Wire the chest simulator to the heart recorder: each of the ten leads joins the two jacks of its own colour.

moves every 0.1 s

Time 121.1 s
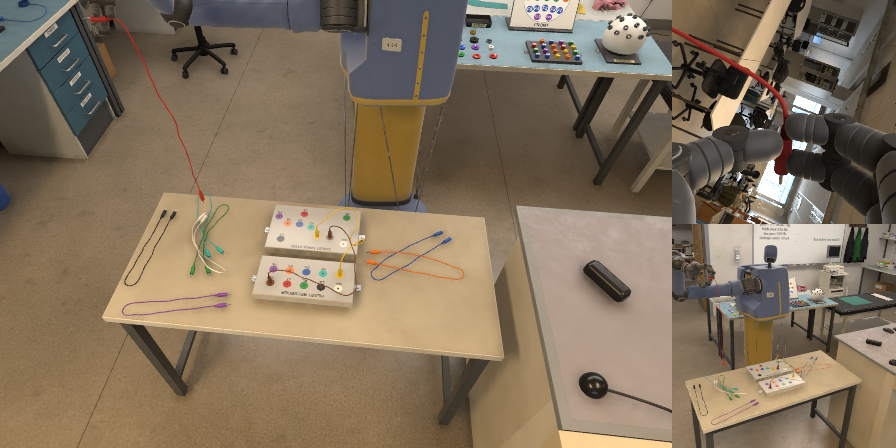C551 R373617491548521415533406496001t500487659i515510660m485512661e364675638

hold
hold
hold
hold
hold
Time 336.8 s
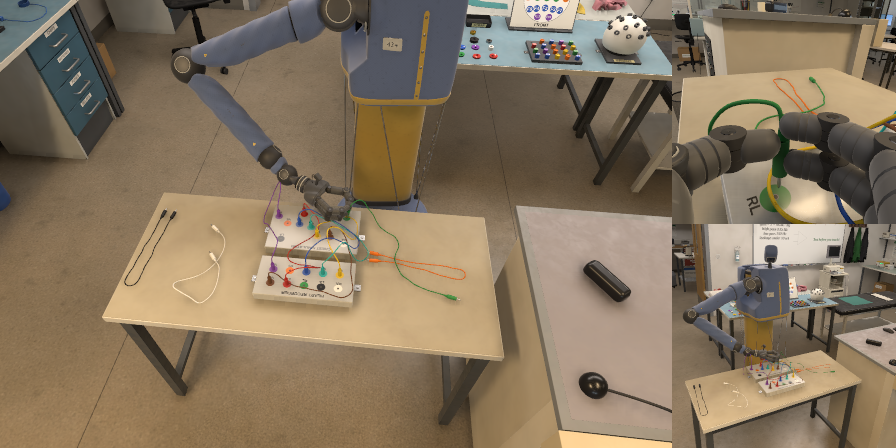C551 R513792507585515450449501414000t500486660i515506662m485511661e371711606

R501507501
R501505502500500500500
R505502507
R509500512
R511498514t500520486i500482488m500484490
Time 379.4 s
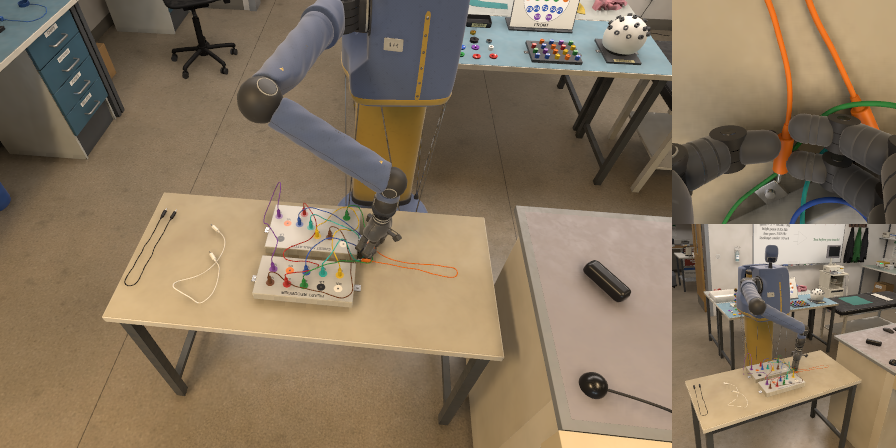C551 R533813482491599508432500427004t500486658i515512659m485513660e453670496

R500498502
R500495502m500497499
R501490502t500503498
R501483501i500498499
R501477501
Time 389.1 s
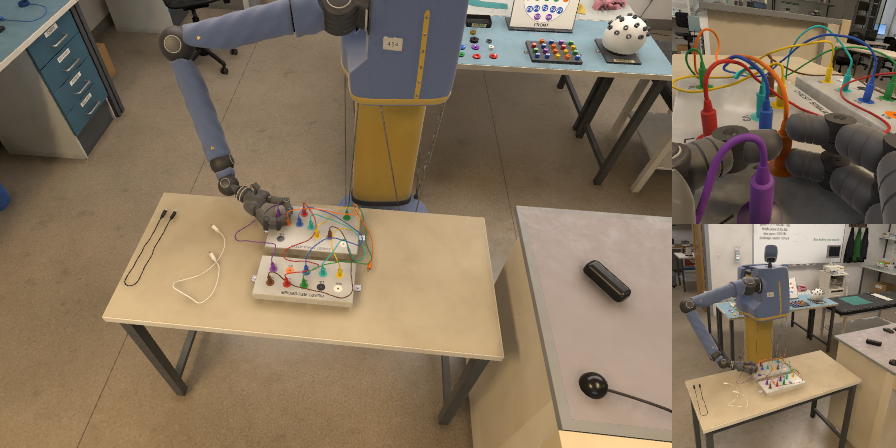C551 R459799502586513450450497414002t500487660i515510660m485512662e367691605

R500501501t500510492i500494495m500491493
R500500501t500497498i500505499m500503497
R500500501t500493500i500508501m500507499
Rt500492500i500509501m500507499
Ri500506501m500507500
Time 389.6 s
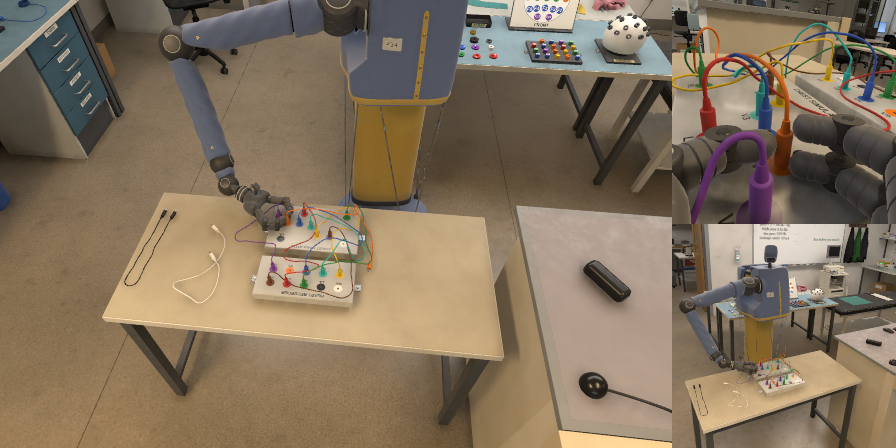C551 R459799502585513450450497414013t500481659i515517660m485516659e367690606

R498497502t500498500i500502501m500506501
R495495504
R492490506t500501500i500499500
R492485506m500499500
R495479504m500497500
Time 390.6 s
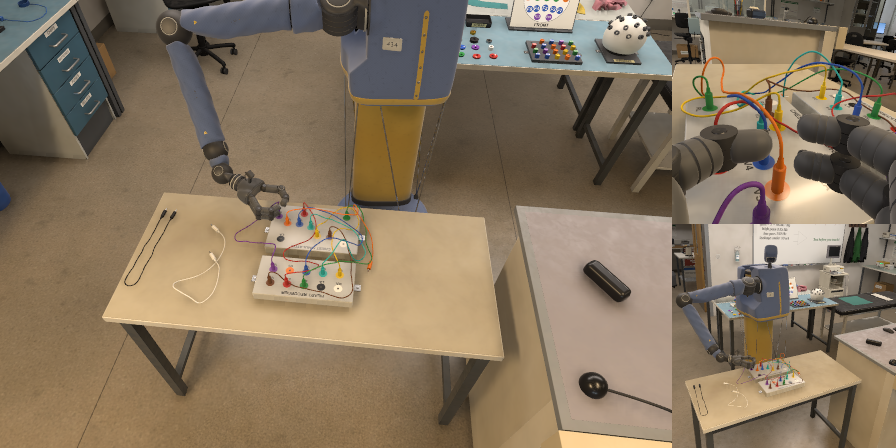C551 R455786504585514450449497414017t500480659i515519660m485519660e365682617

hold
hold
R500483502501500500500
R495469502503500501500
R477471504511501505500
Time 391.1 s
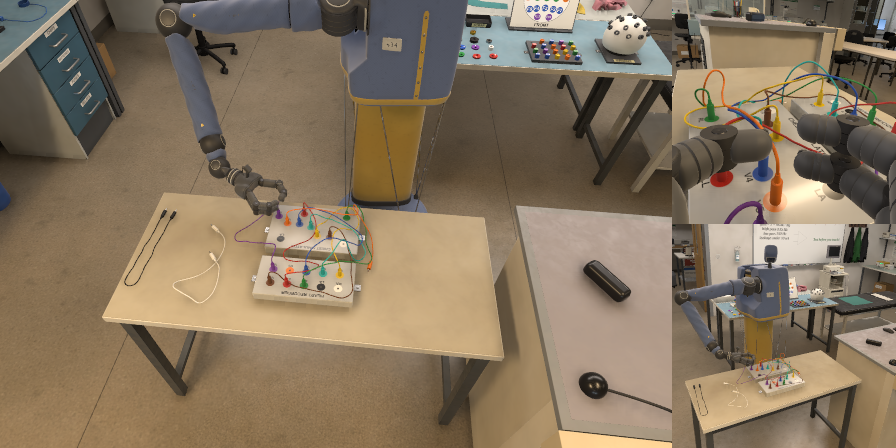C551 R454781504585515450449499414016t500480659i515519660m485519660e364679623

R458483505519502509500
R445491506524503512500
R442494506526504513500
R440495506527506515500
R438495506528507516500e500496509
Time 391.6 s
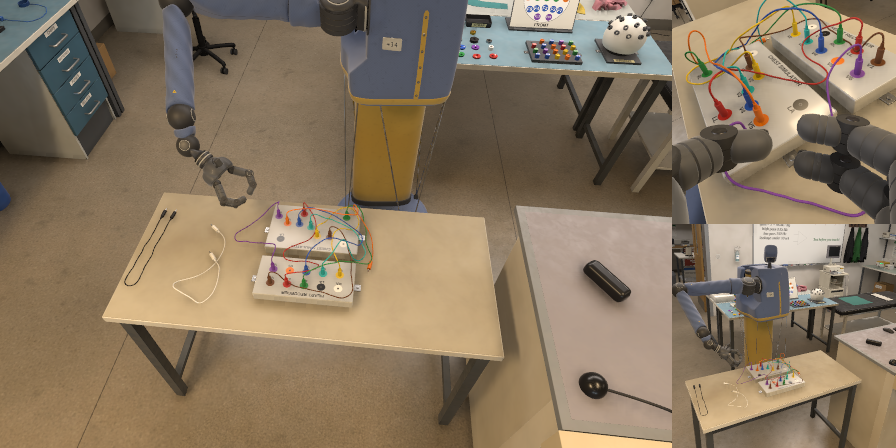C551 R423777508573555459439524424016t500480659i515519660m485519660e365668641

R437495507528509517500e500499498
R436495507527510517500e498500487
R436496507526511518500e498501477
R437497505525512519500e498507469
R438497505525514520500
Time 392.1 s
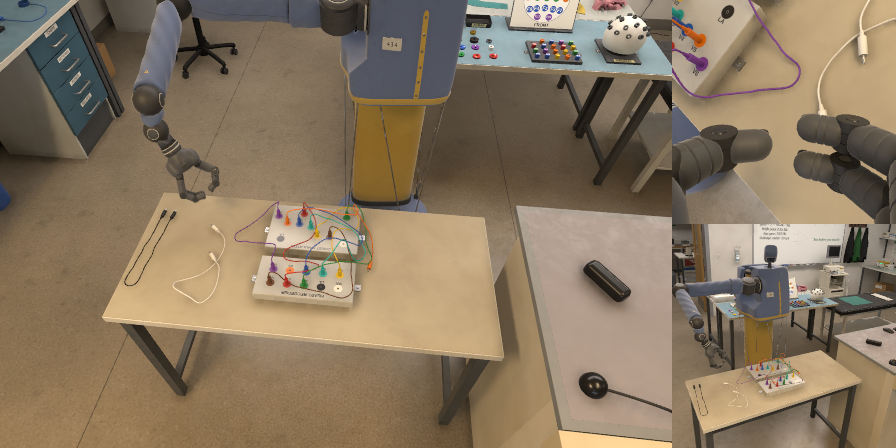C551 R392776511548585477420532449016t500480659i515519660m485519660e364668636

R438498506524514521500
R453498505518511517500
R476499502510505511500
R492500501505502506500
R496500501503501504500
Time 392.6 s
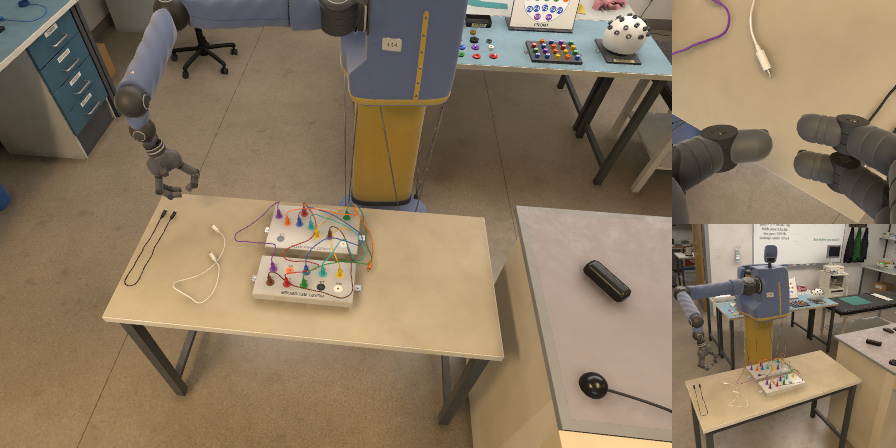C551 R370777514524597495407522471016t500480659i515519660m485519660e364671625

R496500500502501503500
R496500500501501502500
R496500501501501502500
R496499501502501502500
R496499501502501502500
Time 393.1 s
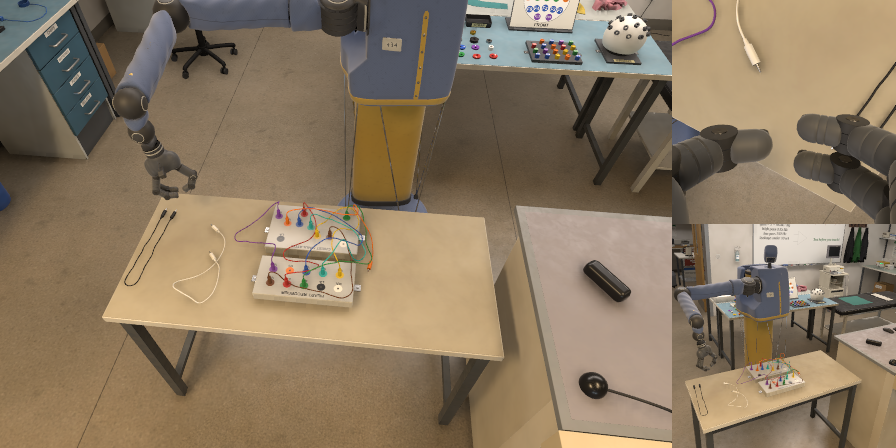C551 R368777514521598497406519473016t500480659i515519660m485519660e364672622

R496499501501502502500
R496500502501502503500
R496499502502501503500
R496499501502501502500
R496500501502501502500
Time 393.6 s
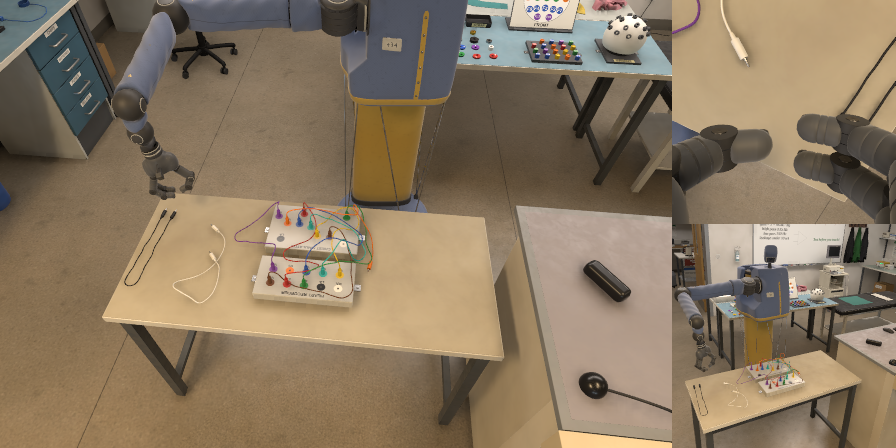C551 R365778514517599500404516476016t500480659i515519660m485519660e364673620

R496500502501501502500
R496499502501502502500
R496499502502502502500
R496499501502501502500
R496500500501501502500
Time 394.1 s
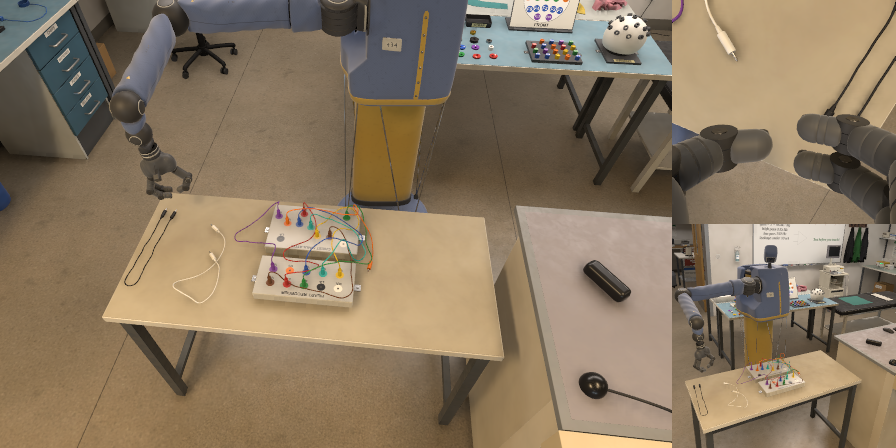C551 R362778514514599502403514479016t500480659i515519660m485519660e364673618

R496500501501501502500
R496500502502501502500
R496499501502501502500
R495499501501502502500e500500494
R488504502502503504500e500501491
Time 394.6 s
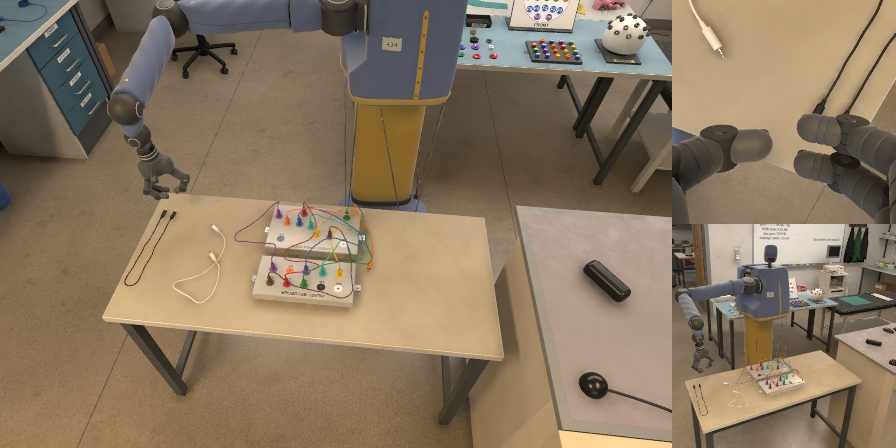C551 R359779514511599504402512482016t500480659i515519660m485519660e364674616

R478512504505505507500
R471518504506506509500
R468524504505505509500
R467533505503503506500
R472541505
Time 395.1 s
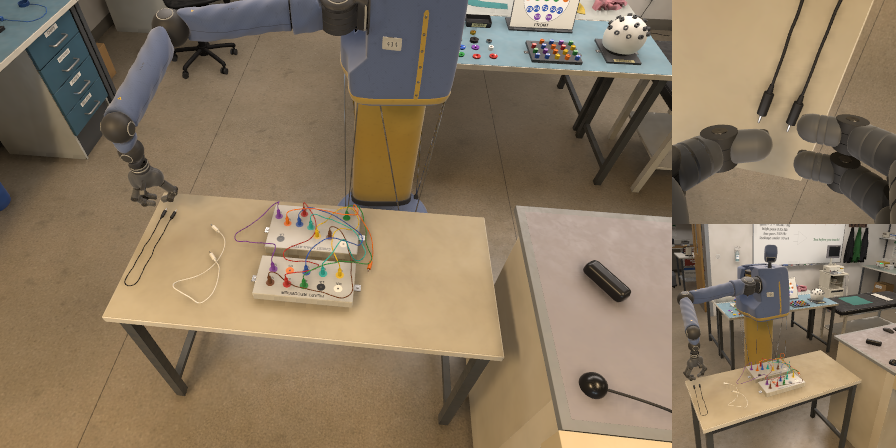C551 R344791516500599512400501490016t500480659i515519660m485519660e365677608

R484539504
R495529502
R501514501
Re500496492
hold
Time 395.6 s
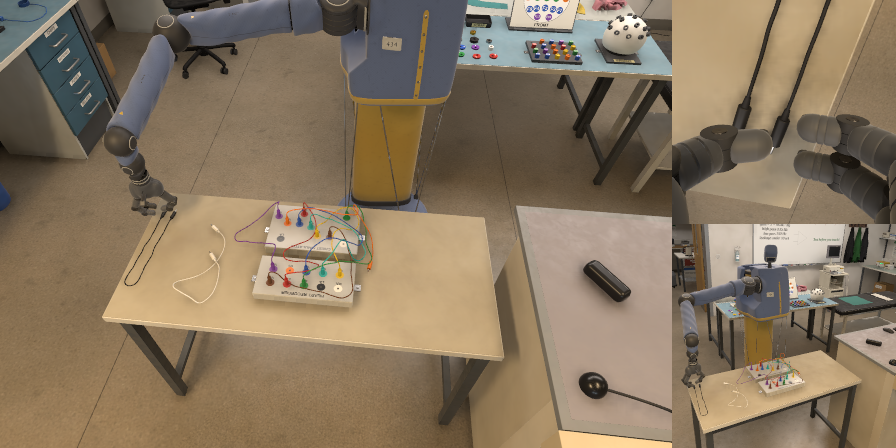C551 R339804517499599512400500490016t500480659i515519660m485519660e366681605

hold
Re500495491
hold
hold
R500507503494499500500
R499515505488499499500
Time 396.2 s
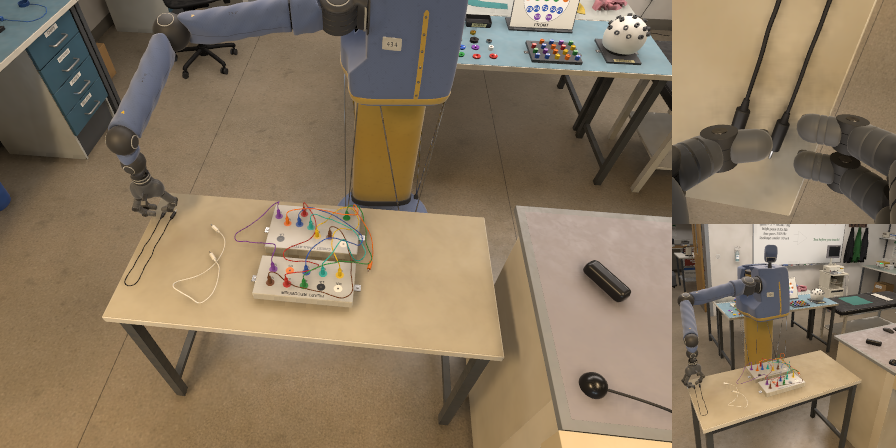C551 R339807517499600507401500490016t500480659i515519660m485519660e366680607

R499516506490499499500
R501512502
R502509498498500500500
R500505500
R495501500
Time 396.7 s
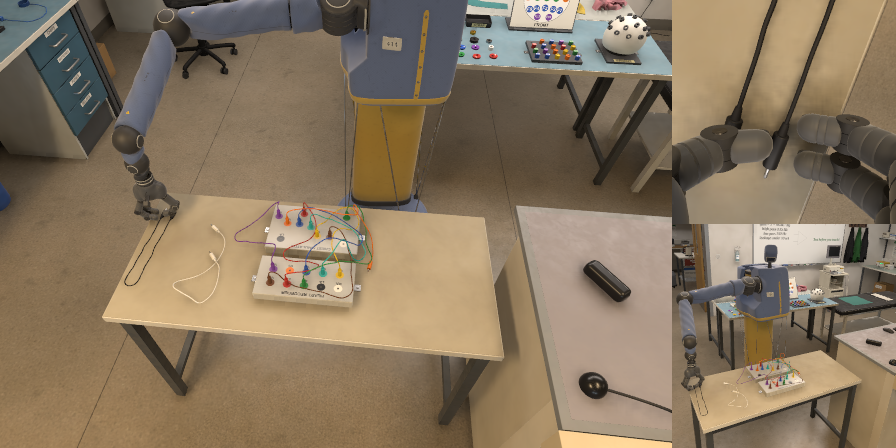C551 R339812517500600500401500489016t500480658i515519660m485519660e365679613

R490501500
R486501500
R487501499501500501500
R493500499507500502500
R500499499511500502500
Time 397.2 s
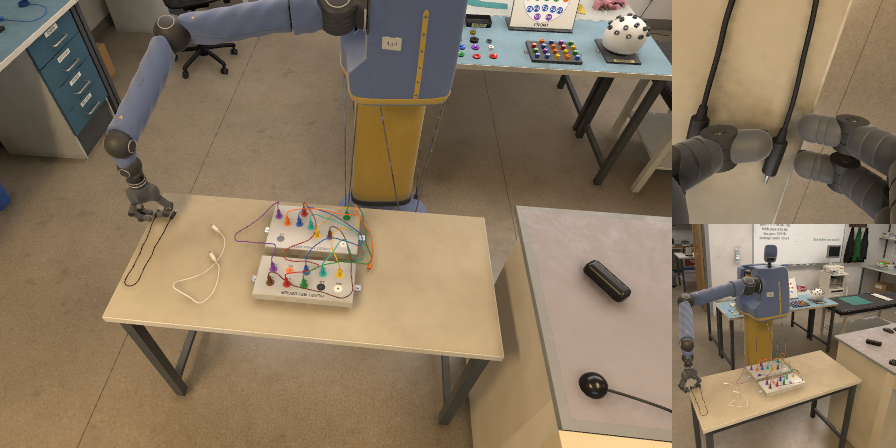C551 R333813517500600504401500489016t500480659i515519660m485519660e366681608

R504501498509500501500
R502502501
Ri500501501
R501501503i500502502
hold
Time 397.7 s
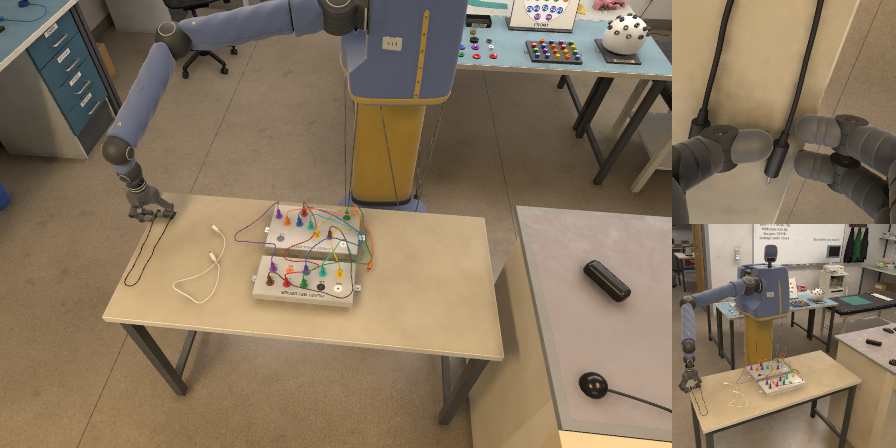C551 R333814517499599511401500490015t500480658i515517658m485519660e367684601

hold
R502501503i500503503
R503501506
R503501506t500499501i500503504
hold
R501501502501500500500i500504504
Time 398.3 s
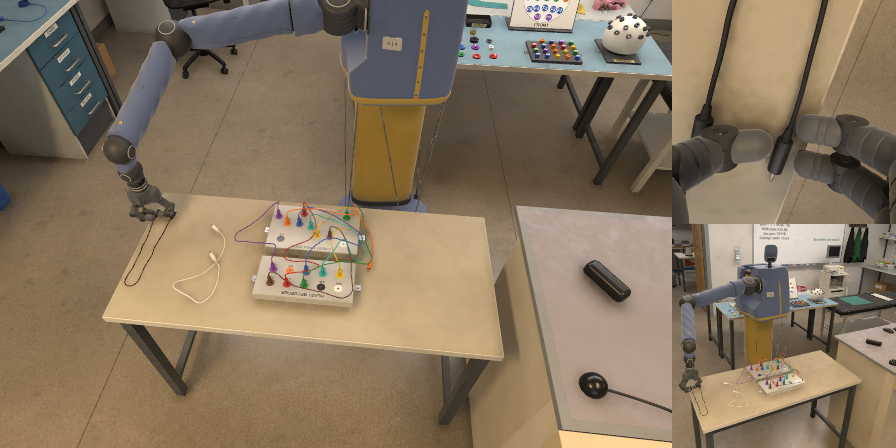C551 R334814517499599511401500489016t500480659i515518659m485519660e367684603

hold
Rt500504500i500499503m500496500
Rt500505500i500497502m500495500
Ri500496501m500495500
Rt500504500i500496501m500495500
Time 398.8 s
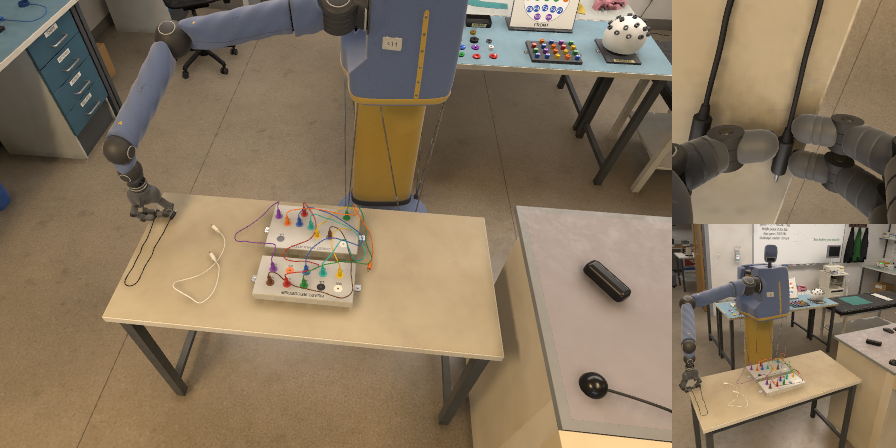C551 R334814518499599511401500490007t500485658i515514658m485514660e367684602

R502501502t500499500i500497502m500495500
Rt500498500i500497502m500500499
Ri500496501m500501499
Ri500496501
R502501502
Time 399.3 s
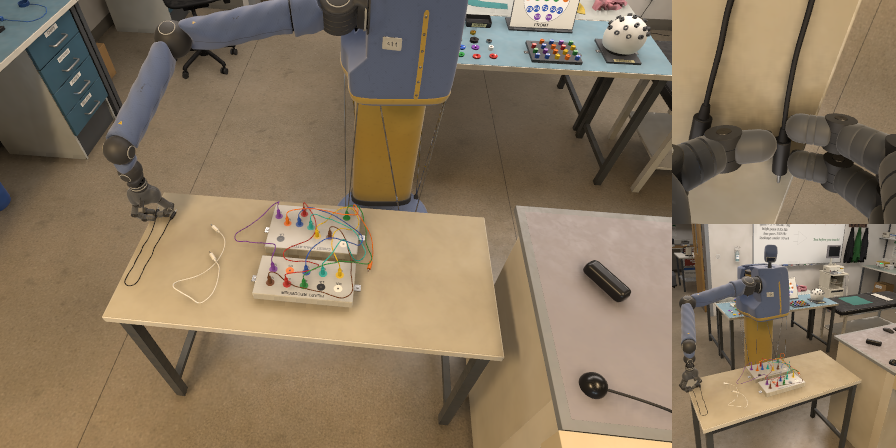C551 R334814518499599511401500490007t500483658i515510659m485514660e367684602

Rt500504498i500499500m500497499
Rt500514493i500492496m500489495
Rt500521487i500486492m500482490
Rt500518489i500487493m500485491
Rt500516490i500488494m500486492
Ri500487494m500485492
Rt500517490
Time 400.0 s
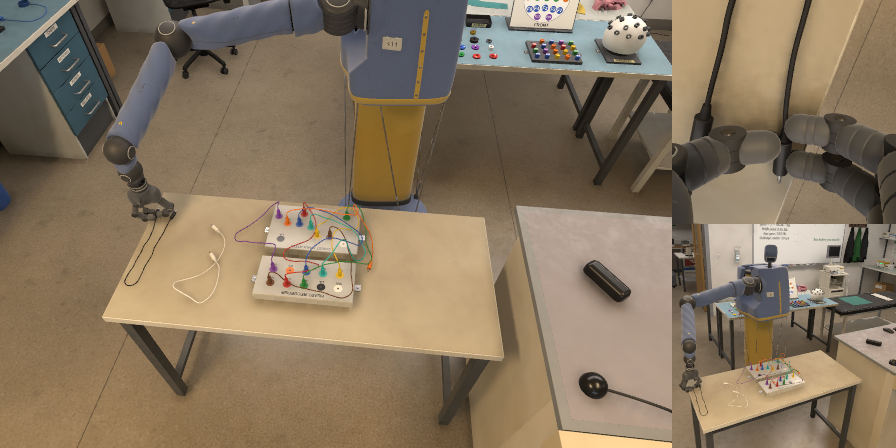C551 R334814518499599512401500489003t500486657i515510658m485513659e367684602

Rt500517489i500487493
R501499502
R501496502t500518488i500486492m500483491
R501491502
R501486502t500519487i500485492
R501479501t500518488i500486492
